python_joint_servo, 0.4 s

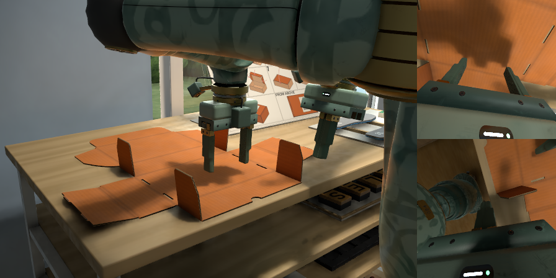R joints 81 31 -80 135 108 -105 53, 329 -43 71, 2 25 -97, 99 -15 -2, 0. L joints 103 21 -105 99 119 -93 102, 469 65 40, -1 4 -100, -7 -100 -4, 80. Torso joints 280. Base. Camera -51 585 322, 71 -64 -31, -67 -74 0
right.servo_j([1.419, 0.545, -1.401, 2.348, 1.886, -1.838, 0.923])
right.gripper.move(0.000)
left.servo_j([1.804, 0.360, -1.838, 1.731, 2.073, -1.621, 1.774])
left.gripper.move(0.080)
torso.move(0.280)
base.move(0.000, 0.000, 0.000)

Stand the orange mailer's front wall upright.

right.servo_j([1.405, 0.542, -1.392, 2.348, 1.877, -1.834, 0.853])
left.servo_j([1.802, 0.343, -1.836, 1.721, 2.072, -1.619, 1.775])
left.gripper.move(0.110)
